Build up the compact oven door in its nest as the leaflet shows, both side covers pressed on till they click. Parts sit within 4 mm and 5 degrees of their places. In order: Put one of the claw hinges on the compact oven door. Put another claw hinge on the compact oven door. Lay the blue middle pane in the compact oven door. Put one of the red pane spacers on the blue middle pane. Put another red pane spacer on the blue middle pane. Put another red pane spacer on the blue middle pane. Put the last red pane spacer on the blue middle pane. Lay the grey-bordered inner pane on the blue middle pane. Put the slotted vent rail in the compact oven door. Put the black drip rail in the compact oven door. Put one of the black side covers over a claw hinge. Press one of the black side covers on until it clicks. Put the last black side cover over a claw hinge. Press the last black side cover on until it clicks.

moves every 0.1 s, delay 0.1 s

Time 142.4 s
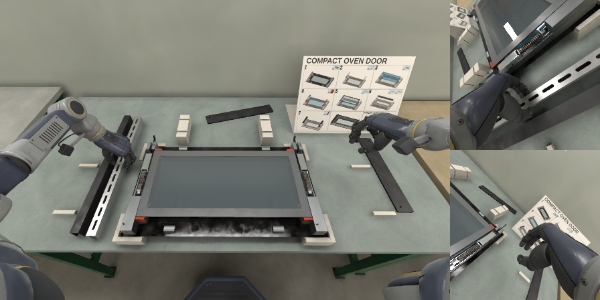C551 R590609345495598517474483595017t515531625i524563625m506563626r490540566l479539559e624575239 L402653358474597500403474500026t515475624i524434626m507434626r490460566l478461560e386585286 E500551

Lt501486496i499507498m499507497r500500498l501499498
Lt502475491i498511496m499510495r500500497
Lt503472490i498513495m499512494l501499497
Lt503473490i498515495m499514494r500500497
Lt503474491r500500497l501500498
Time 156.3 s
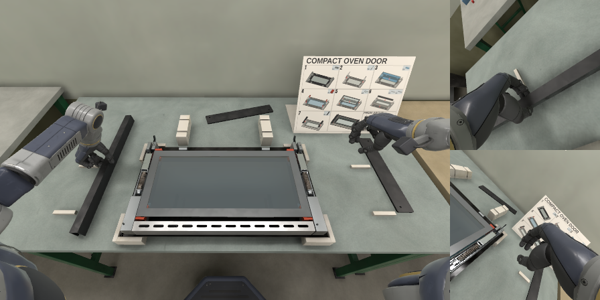C551 R590609345495599517474483595017t515531625i524563625m506563626r490540566l479539559e625575239 L389653359526597500597474501021t515472624i523436626m507436625r490460560l479460554e386590282 E500551

L500466499m499513494r500499498l500499498e494483502
L502456499e493478502
L513455500500505500500e496479505
L527461503500511500500r500499498l500499499e500483508
L541476505500517500500e505491512
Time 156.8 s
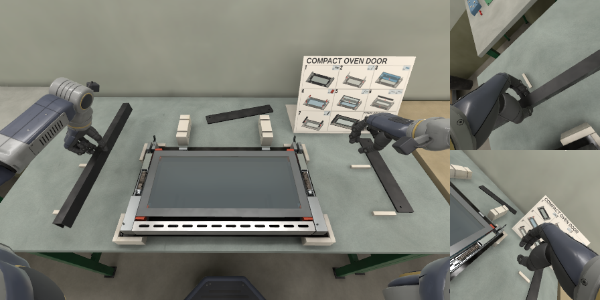C551 R590609345496598517474483595017t515531625i524563625m506563626r490540566l479539559e625575239 L394631360526597498596474493021t515472624i523436626m507436625r490459557l478458552e383580284 E500551

L550490506500521500500e508496514
L554497507500523500500r500498499e511498517
L555498507500523500500e514498520
L555498506500523500500e516498521
L554497506500523500500e518499521
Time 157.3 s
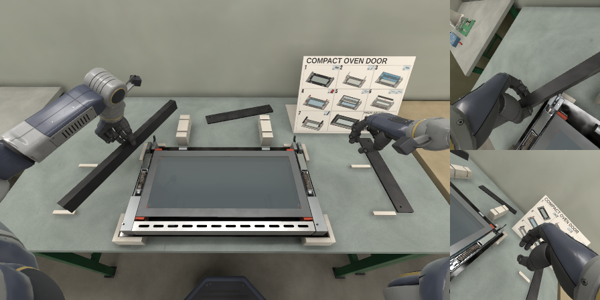C551 R590609345495599517474483595017t515531625i524563625m506563626r490540566l479539559e624575238 L423629364522597488585475454021t515472624i523436626m507436625r490457556l478458551e389578293 E500551

L554497506500522500500e520498522
L554497506500522499500e522499522
L554497506500522499500e523499521
L554497506501523499500e526497522
L554498506501523500500e527495521
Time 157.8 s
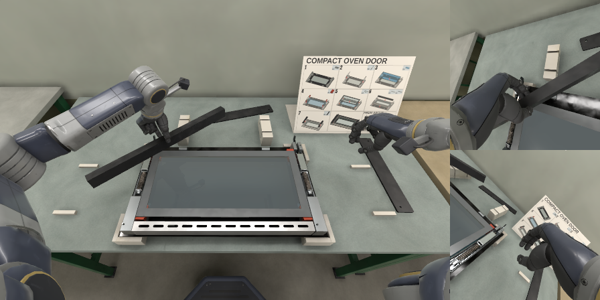C551 R590609345495599517474483595017t515531625i524563625m506563626r490540566l479539559e624575238 L450628368516597480562474426021t515472624i523436626m507436625r490457556l478458551e398577303 E500551

L554498506500522500500e531496521
L555497506500522500500e534497520
L554497506501522499500e534497518
L554497505501523499500t504474491m498513494e535496516
L552499505500522500500e537496514
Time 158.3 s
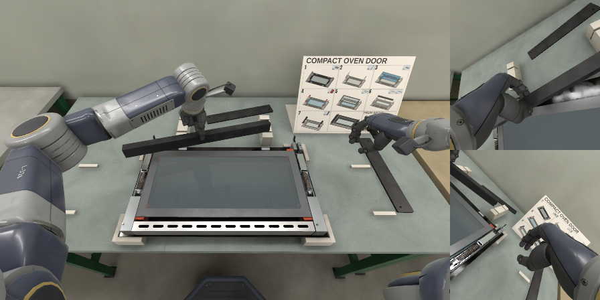C551 R590609345495599517474483595017t515531625i524563625m506563626r490540566l479539559e624575238 L482627372505597475521474406021t515472624i523436626m507436625r490457556l478458551e419575316 E500551

L543506504500518500500
L530514502500513499500
L514518501501506499500
L503516500
L498509499
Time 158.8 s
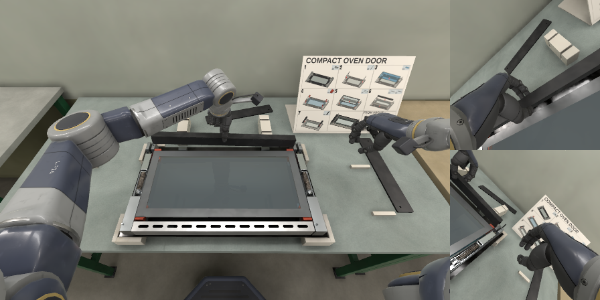C551 R590609345495598517474483595017t515531625i524563625m506563626r490540566l479539559e624575238 L496633374499597474501474403021t515472624i523436626m505436625r490457556l478458551e429577319 E500551

hold
L499499499
hold
hold
hold
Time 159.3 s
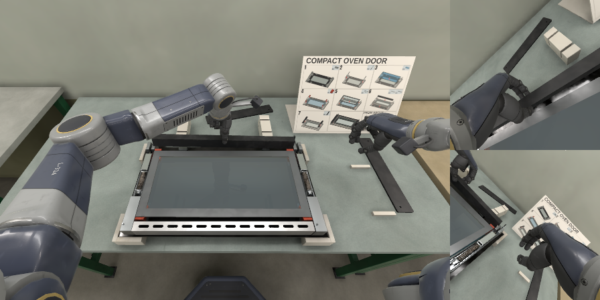C551 R590609345495598517474483595017t515531625i524563625m506563626r490540566l479539559e624575238 L496635374500597475502475403021t515472624i523436626m505436625r490457556l478458551e430578318 E500551

L498499498
hold
hold
Lt502474491i499517494m500512495
L499498499
hold
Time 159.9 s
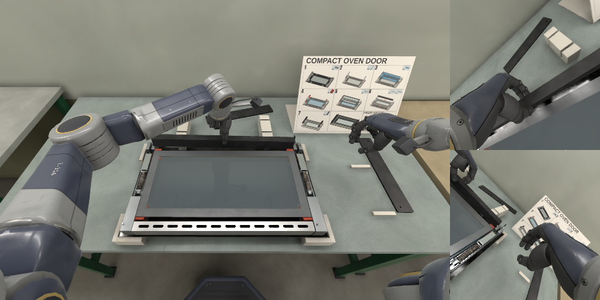C551 R590609345495598517474483595017t515531625i524563625m506563626r490540566l479539559e624575238 L496635374500597475502475403021t515472624i523436626m505436625r490457556l478458551e429578318 E500551

L498499499501501499500
L497500499502502497500
L496501499502502496500
L497502499502501496500
L497503499
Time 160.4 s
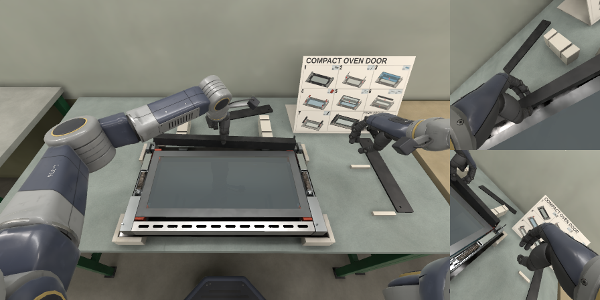C551 R590609345495598517474483595017t515531625i524563625m506563626r490540566l479539559e624575238 L496635374503597477499477403021t514472624i525437626m506436625r490457556l478458551e426580317 E500551

L498504499501500499500
L499505499
L498505499e500500500
L498505499e500500500
L499505499t504474491e501501500
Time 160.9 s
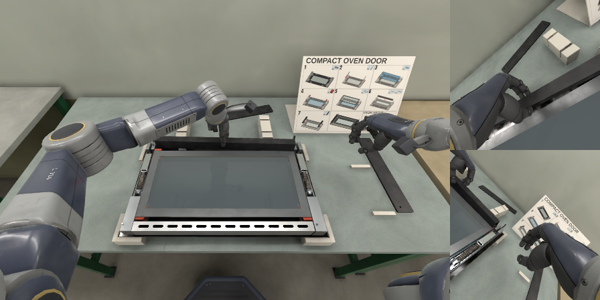C551 R590609345495598517474483595017t515531625i524563625m506563626r490540566l479539559e624575238 L495638374505597478498478402021t514472624i525437626m506436625r490457556l478458551e425581316 E500551

L499506498
L499498499
hold
L499498499
hold
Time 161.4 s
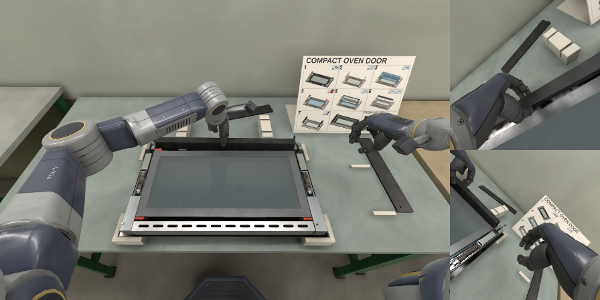C551 R590609345495598517474483595017t515531625i524563625m506563626r490540566l479539559e624575238 L495639374505597478498478402021t515472624i525437626m506436625r490457556l478458551e425581317 E500551

hold
hold
L498495498
L498491499
L499489499t505474491i496517493
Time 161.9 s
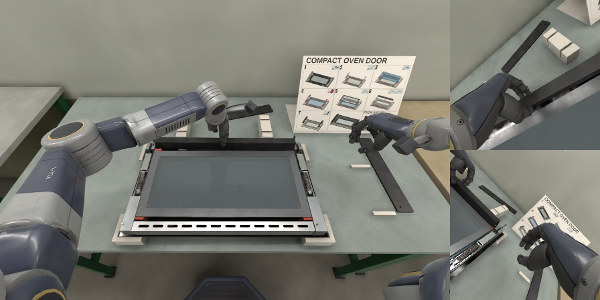C551 R590609345495598517474483595017t515531625i524563625m506563626r490540566l479539559e624575238 L495638374505597478498478402021t515472624i525437626m506436625r490457556l478458551e425581316 E500551

L499489499
L499489499
L499490499
hold
hold
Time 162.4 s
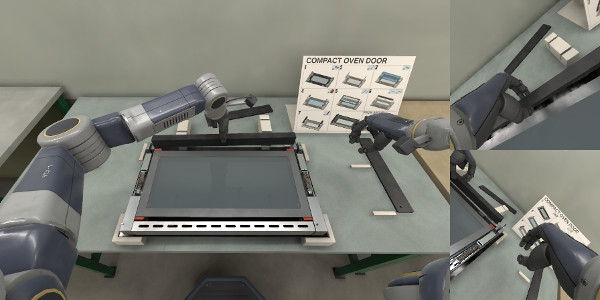C551 R590609345495598517474483595017t515531625i524563625m506563626r490540566l479539559e624575238 L495633374505597478498478402021t516472624i523437625m505437625r490457556l478458551e425579317 E500551

hold
hold
L500500499500501501500t502474491
L500502499500501502500
L501502499501501503500
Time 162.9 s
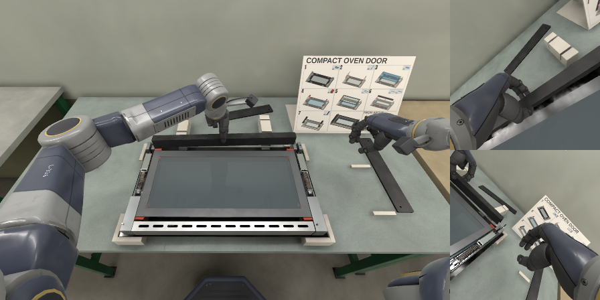C551 R590609345495598517474483595017t515531625i524563625m506563626r490540566l479539559e624575238 L495633374503597478498478402021t515472624i523437625m505437625r490457556l478458551e426579317 E500551

L501502499
L500501499500500501500
L499500499500500501500
hold
hold
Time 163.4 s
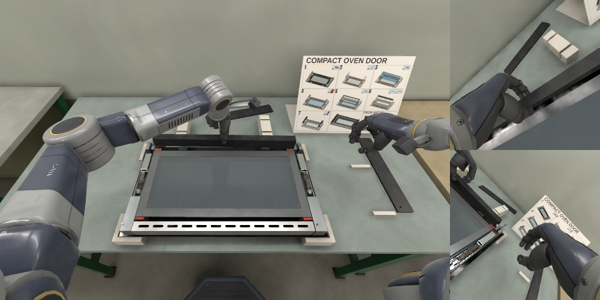C551 R590609345495598517474483595017t515531625i524563625m506563626r490540566l479539559e624575238 L496634374500598478498478402021t515472624i523437625m505436625r490457556l478458551e427579318 E500551

L499499500
L499499501500499500500
hold
L498499500500499500500
L498500500
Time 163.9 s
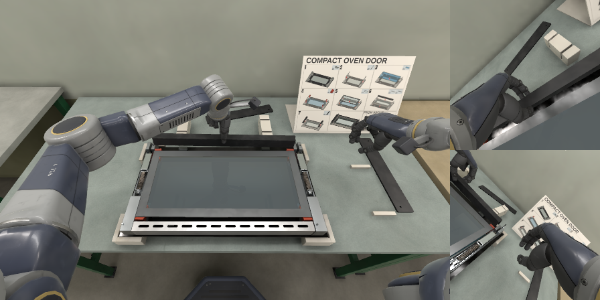C551 R590609345495598517474483595017t515531625i524563625m506563626r490540566l479539559e624575238 L496634375500598478499478402021t515472624i523437625m505436625r490457556l478458551e427578318 E500551

L499500501500499500500
hold
hold
hold
L499500498
L499502498
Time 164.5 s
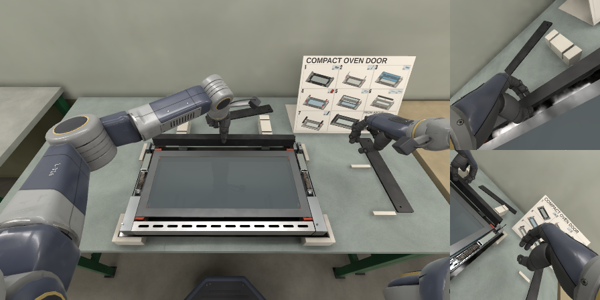C551 R590609345495598517474483595017t515531625i524563625m506563626r490540566l479539559e624575238 L496635375500598478500478402021t515472624i523437625m505436625r490457556l478458551e428579318 E500551

L499504497501500499500
L499504497
L498504497
L498504498
L499504498
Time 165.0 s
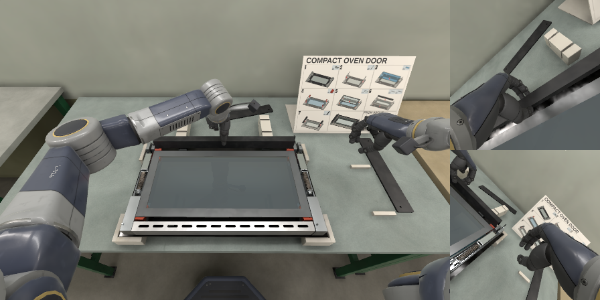C551 R590609345495598517474483595017t515531625i524563625m506563626r490540566l479539559e624575238 L496637374501598479499479402021t515472624i523437625m505436625r490457556l478458551e427580317 E500551

L499504498
L499505498
L499505499
L499504499
L499504499
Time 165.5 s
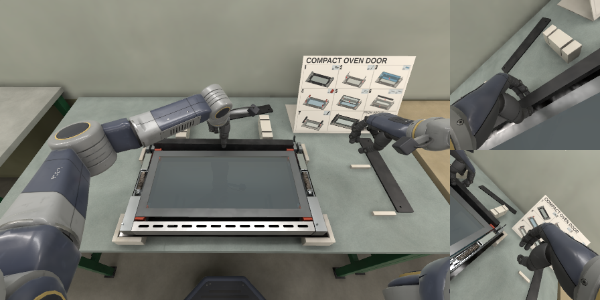C551 R590609345495598517474483595017t515531625i524563625m506563626r490540566l479539559e624575238 L496640374501598479500479402021t515472624i523437625m505436625r490457556l478458551e427582317 E500551

L499504498e501500500
L499506498t502474491i498518493e501500500
L499505498
L499505498
L499503498
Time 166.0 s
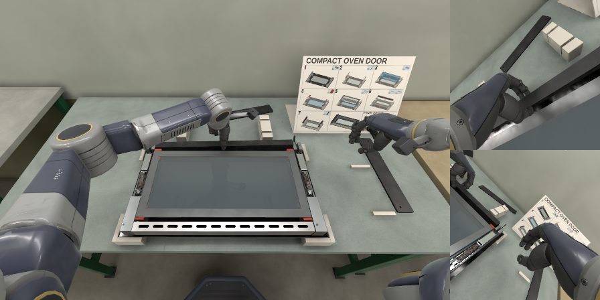C551 R590609345495599517474483595017t515531625i524563625m506563626r490540566l479539559e624575238 L496643374501598479500479402021t515473624i524437625m505437625r490457556l478458551e427583316 E500551

hold
hold
hold
Lt501485496i498510497m500506498
Lt500499500i500501500m500501500
L500497498t500501500i500499500m500499500
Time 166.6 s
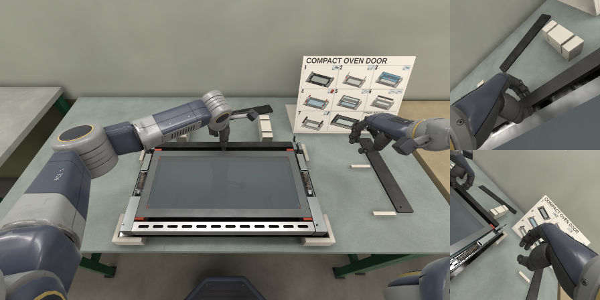C551 R590609345495599517474483595017t515531625i524563625m506563626r490540566l479539559e624575238 L496644374501598479500479402022t515473624i524436625m506436625r490457556l478458551e427583316 E500551

L500496498t500502500i500498500m500498500
L499491498t500503499i500497499m500497499
L499484499t500504500i500497500m500497500
L499476499t500502500
L499469499i500498500m500498500r500502502l500501502
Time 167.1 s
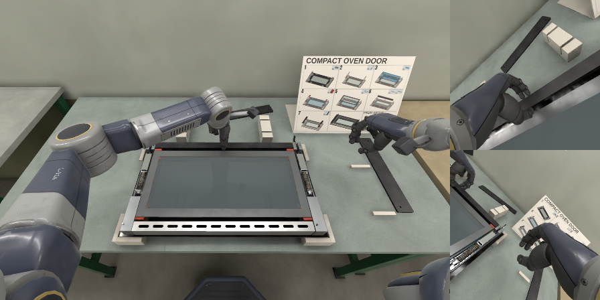C551 R590609345495598517474483595017t515531625i524563625m506563626r490540566l479539559e624575238 L496641374501598479499479402029t515477624i524433625m506432625r490457556l478458551e427582317 E500551

L498468500t500499500r500501504l500501503e499483504
L499470500r500502507l501502505e500482504
L499477499m501499500l500501503
L499484499r500500504l501502503
L499492499i499500500r500500502l501501503
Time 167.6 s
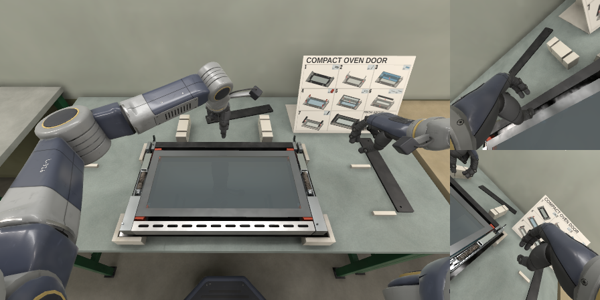C551 R590609345495598517474483595017t515531625i524563625m506563626r490540566l479539559e624574238 L496625374501598479499479402031t515477624i524431625m506430625r490459562l478460556e426574318 E500551

L499497499r500500502l501501503
hold
Lr500501502
Ll500500501
B504494500
B510484500
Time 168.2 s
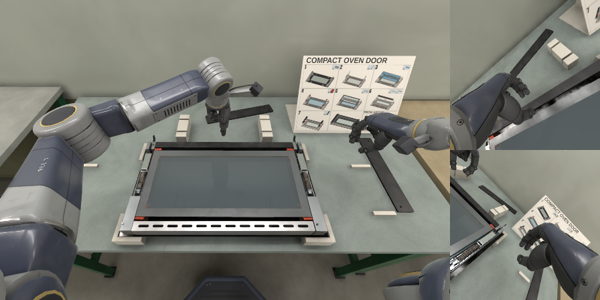C551 R590609345495598517474483595017t515531625i524563625m506563626r490540566l479539559e624574238 L496623374501598479500479402031t515477624i523431625m507430625r490460566l479461559e426573319 E500551

B518472500
B524463500
B529455500
B532450500
B534449500
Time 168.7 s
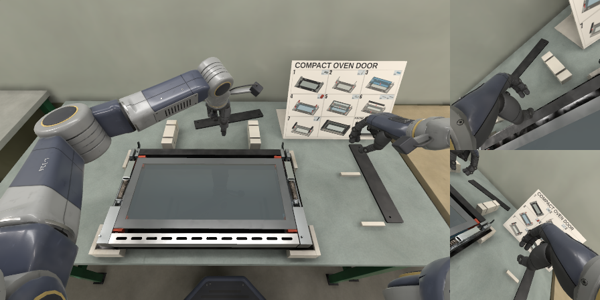C551 R590609345496599517474483595017t515531625i524563625m506563626r490540566l479539559e625575239 L496623375501598479499479402031t515477624i523431625m507430625r490460566l479461560e427573319 E500551

B533450500
B531453500
B527458500
B522466500
B515476500
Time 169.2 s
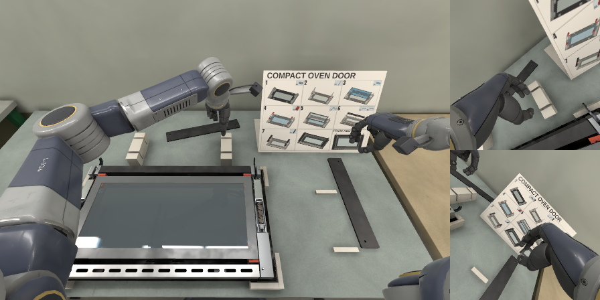C551 R590609345495599516474483595017t515531625i524563625m506563626r490540566l479539559e625574239 L495623374501598479500479402031t515477624i523431625m507430625r490460566l479461560e427573319 E500551

L497498497500500499500 B508488500
hold
hold
hold
hold
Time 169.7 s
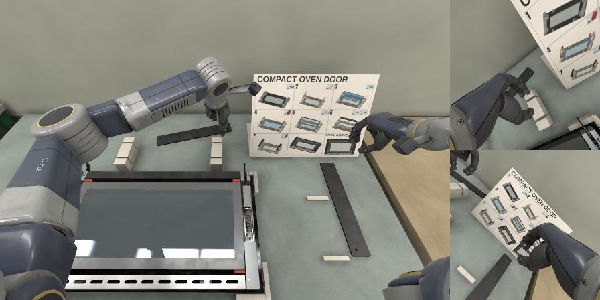C551 R590608345496598517474483595017t515531625i524563625m506563626r490540566l479539559e624574238 L495623374502598479499479402031t515477624i523431625m507430625r490460566l479461560e425573318 E500551

hold
hold
hold
hold
hold
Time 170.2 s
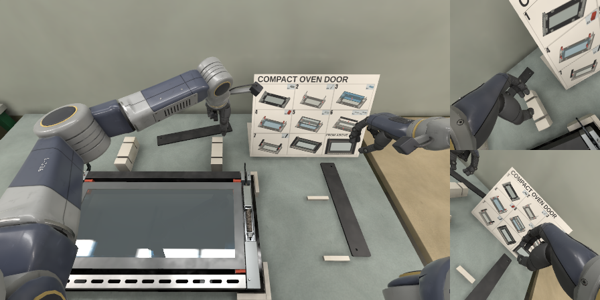C551 R590609345495599517474483595017t515531625i524563625m506563626r490540566l479539559e624575238 L496623374501598479499479402031t515477624i523431625m507430625r490460566l479461560e426573318 E500551

hold
Lt500501501i500498501m500501500
Lt500508502i499489502m499508496
Lt500520502i496477502m498519479
Lt500529499i494472499m499525460
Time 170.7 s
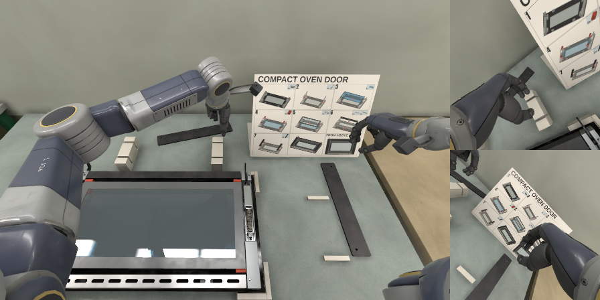C551 R590609345495598517474483595017t515531625i524563625m506563626r490540566l479539559e624574238 L496623374501598479499479402034t515479625i523427626m506432624r490460566l479461560e426573319 E500551

Lt500527497i494476496m501516459
Li495487496m501504476
Lm501502491
Lm500501495
Li500499500
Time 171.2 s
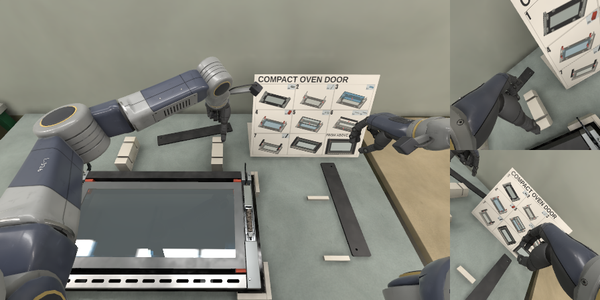C551 R590609345495598517474483595017t515531625i524563625m506563626r490540566l479539559e624575238 L496623374502598479499479402071t515512623i515395624m506457578r490460566l479461560e426573319 E500551

hold
hold
hold
L496502502501499500500t500488502i500507502
L493505505t500484501i500512502
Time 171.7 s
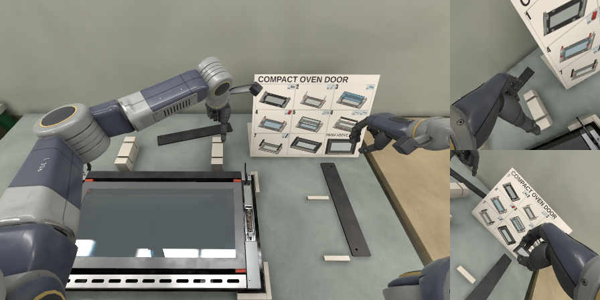C551 R590609345495598517474483595017t515531625i524563625m506563626r490540566l479539559e624574238 L496623374502598479499479402071t515512623i515394624m506457574r490460566l479461560e426573319 E500551

L491506506501498500500t500486499i500511501
L491506507502497500500t500491494i500512495
L488509509503497501500t500494493i500511490
L485511512503496501500t500497494i500506492
L484512514503496500500t500498495i500502496
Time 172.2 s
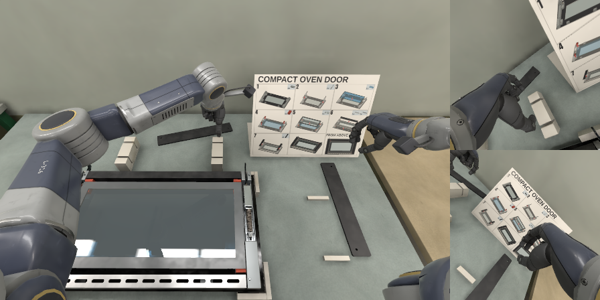C551 R590609345495598517474483595017t515531625i524563625m506563626r490540566l479539559e624574238 L491628379501598482504482402040t515492619i515416619m506457574r490460566l479461560e425575318 E500551

L483513514504496500500t500494497i500503500m500500499r500500499l500500499
L482514515504495501500t500499498i500500499m501500500r499500500l500499500
L482514516504495501500
L482514516504495501500e499503499
L482514515504495501500
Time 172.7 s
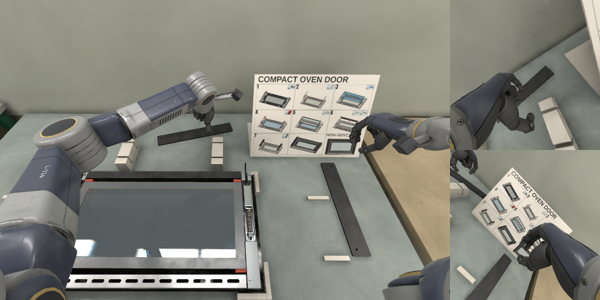C551 R590609345495598517474483595017t515531625i524563625m506563626r490540566l479539559e624574238 L481635388501599489513489401038t515490615i515416616m507457574r490460566l479460560e423579316 E500551

L482513516504495500500m499500500l500501500
L482514516504496500500
L482515515504496501500
L483516513504495501500
L485516513503496501500
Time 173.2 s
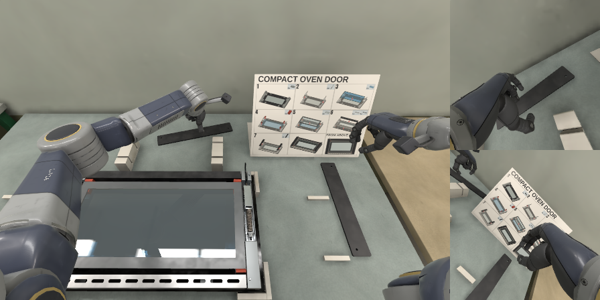C551 R590609345495598517474483595017t515531625i524563625m506563626r490540566l479539559e624574238 L472644397501600496522496402038t515490615i515416616m506457574r490460566l478461560e423582316 E500551

L487516512503497500500
L490515508503497500500
L493514505
L496514502501499500500
L498514500e506503500
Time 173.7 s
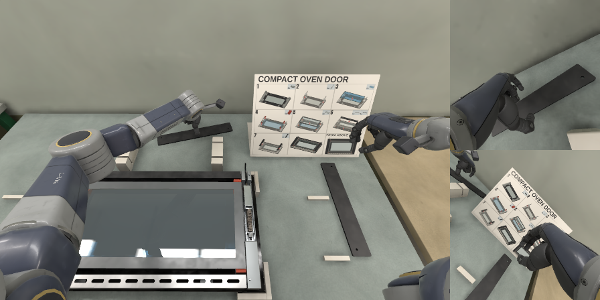C551 R590609345495598517474483595017t515531625i524563625m506563626r490540566l479539559e624574238 L466653403500600500527500404038t515490615i515416616m506457574r490460566l478461560e426587315 E500551

L499511499
L499509498
L499509498
L499508499
L499507499
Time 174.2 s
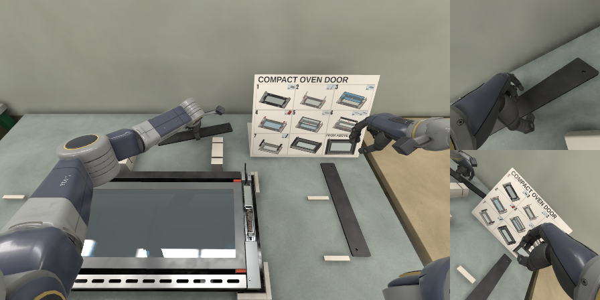C551 R590609345495598517474483595017t515531625i524563625m506563626r490540566l479539559e624575238 L466659403500600500527500404038t515490615i515416616m506457574r490460566l478461560e427588315 E500551

L499506499
L500506499
L500508499
hold
L499508499
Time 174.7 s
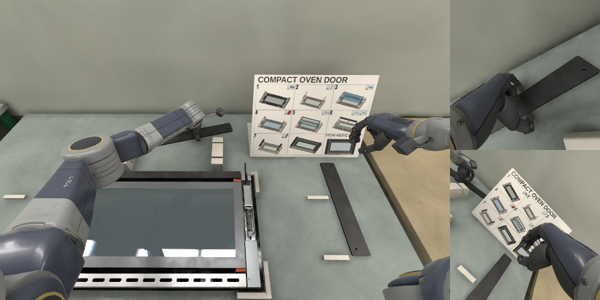C551 R590609345495598517474483595017t515531625i524563625m506563626r490540566l479539559e624575239 L466661404500600500527500404039t515490614i515416615m506457574r490460566l478461560e429590316 E500551

hold
Li500500501
L499508498t501497497i501504494
Lt501494493i501505493
Li501505494
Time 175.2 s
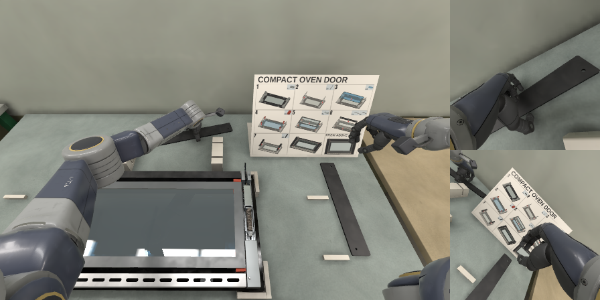C551 R590609346495598517474483595017t515531625i524563625m506563626r490540566l479539559e624575240 L467661404500600500527500404036t514489612i516419612m506457574r490460566l478461560e429590315 E500551

Lt501495496i500505497
Lt501499500i500501500
Lt500496500i500503500m500500499r501500499l501500499
Lt500494499i501506499m501500497r501500497l501500497
Lt500492499i501509498
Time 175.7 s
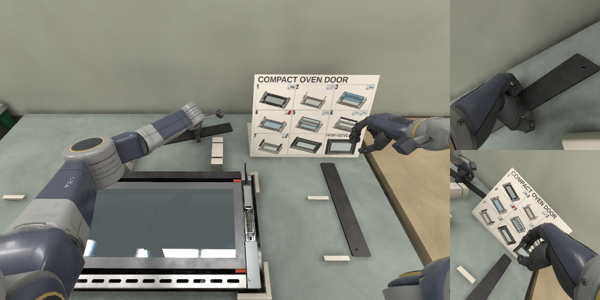C551 R590609345495598517474483595017t515531625i524563625m506563626r490540566l479539559e624575238 L466662403500600500527500404030t516484608i516422608m506457574r490460566l479461559e429590315 E500551

Lt500495499i501506499m500500497r500500497l501499497
Lm500500497r500500497l501499497
Lm500500497
Lm500500497r500500497l500500498
hold
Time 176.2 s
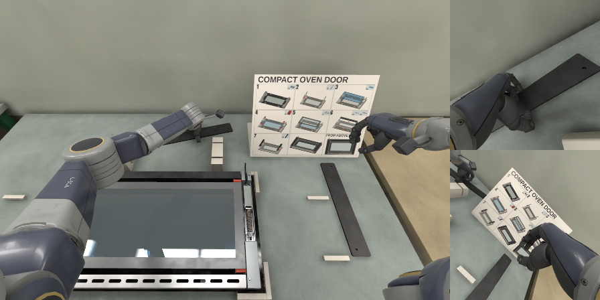C551 R590609345495598517474483595017t515531625i524563625m506563626r490540566l479539559e624575238 L466662403500600500527500404029t515484607i516423608m506457568r491460560l479460554e429590314 E500551

Lm500500497r499499498l500499499
hold
L499500499
L499494499
L499488499m500499500r500499499l500500499
L499481499t500496499i500503499
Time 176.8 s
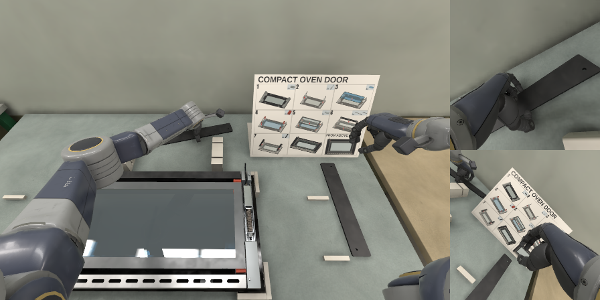C551 R590609345495598517474483595017t515531625i524563625m506563626r490540566l479539559e624575238 L466661403500600500527500404029t515484607i516423608m506457565r490459559l479459553e429590314 E500551

L500475499
L498465498t501494499i501506498r500499500l500500501e491483504
L496458496500502500500t501493499i501507498e485480503
L488459486500507500500t500493498i501508497l500499500e470484495
L478466475500513500500t500491497i501509497m500500499r500499499e455490484
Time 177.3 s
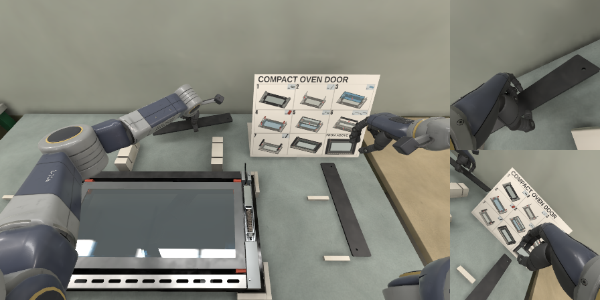C551 R590609345495598517474483595017t515531625i524563625m506563626r490540566l479539559e624574238 L464642400500600500523500403029t516483608i516423608m506456565r490458558l478459553e418581314 E500551

L469480466500518500500m500499498r500499498l500499498e446497473
L464493460500521500500i502510497e445503464
L463499458499521499500e449505458
L464500458499522499500e455504455
L465500458500522500500e460502453
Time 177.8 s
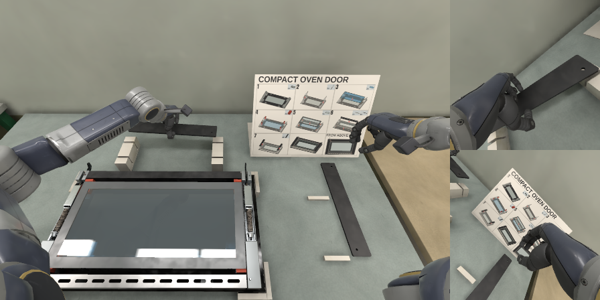C551 R590609345495598517474483595017t515531625i524563625m506563626r490540566l479539559e625575238 L449637382500600500490500400029t517482607i517422608m506455563r490457556l478458551e396581299 E500551

L465500458500522500500e466500452
L464500458500522500500e472499452
L463499459500522500500
L464498459500522499500
L464497459499522499500
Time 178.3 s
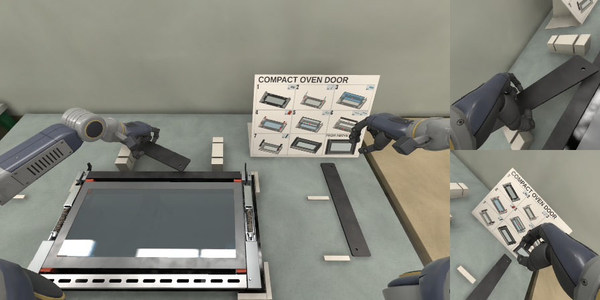C551 R590609345495598517474483595017t515531625i524563625m506563626r490540566l479539559e625575239 L430637360500600500451500413029t517482607i517422608m506455563r490457556l478458551e378582273 E500551

L464496459499522500500
L465495459500522500500
L465494459500522500500e497502468
L464493459500522500500e498499472
L464492459500521499500e498495476
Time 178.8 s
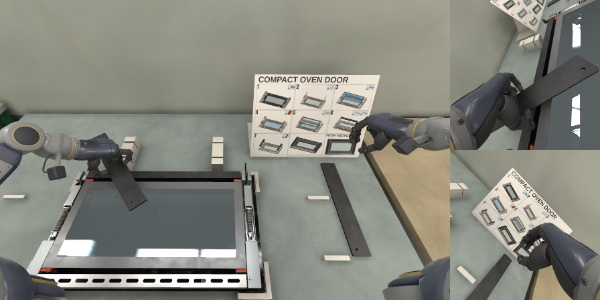C551 R590609345495598517474483595017t515531625i524563625m506563626r490540566l479539559e625575239 L411634337500600500420500440029t517482607i517422608m506455563r490457556l478458551e374584250 E500551

L464492459499521499500
L464492459499522500500
L464493460500522500500
L464493460500522500500e499490487
L465494460499521500500e498486489
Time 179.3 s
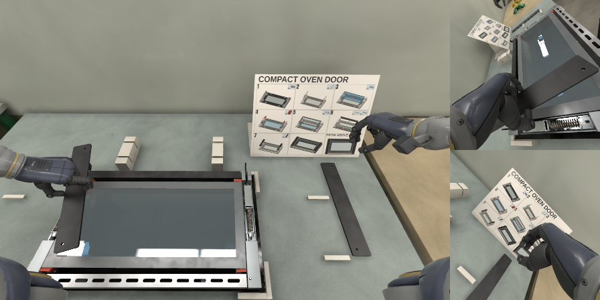C551 R590608345495599517474483595017t515531625i524563625m506563626r490540566l479539559e625574239 L392630315500600501403500476029t517482607i517422608m506455563r490457556l478458551e374582238 E500551

L471502467499517500500
L480512477499512500500
L489517487499506500500
L496516495500502500500
L500509499
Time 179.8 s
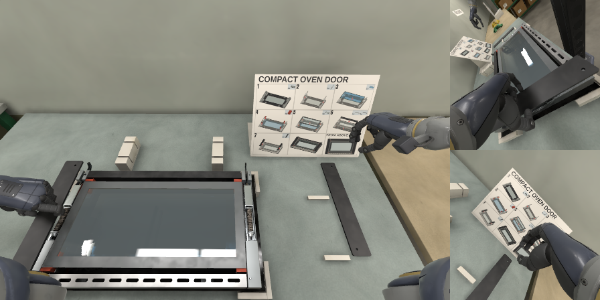C551 R590608345496599517474483595017t515531625i524563625m506563626r490540566l479539559e625574239 L381634302501600500400501499029t517482607i517422608m506455563r490457556l478458551e374580234 E500551

hold
hold
hold
hold
hold
L501500500t498492498m500500499
